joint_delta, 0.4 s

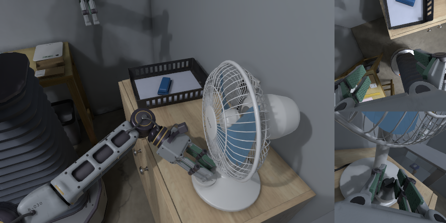R joints 19 43 -29 99 -20 -80 81, 663 -482 69, 60 -70 -38, -76 -65 0, 31. L joints 100 51 -80 114 -77 103 -114, 476 168 304, 0 0 -100, 0 -100 0, 112. Torso joints 318. Camera 440 -749 612, 26 68 -69, 93 -37 -1

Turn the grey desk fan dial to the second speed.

R494500500515504490497510 L500499500500500500500500
